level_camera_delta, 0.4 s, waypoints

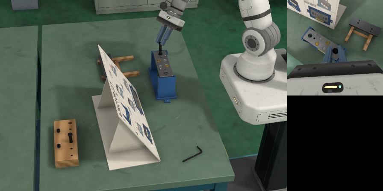R 86 1177 1702, -41 81 -42, -71 0 70, 16. Base. Camera 2195, 1 66 75, 100 -1 0

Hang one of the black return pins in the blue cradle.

R500544500500500500484 B500500500
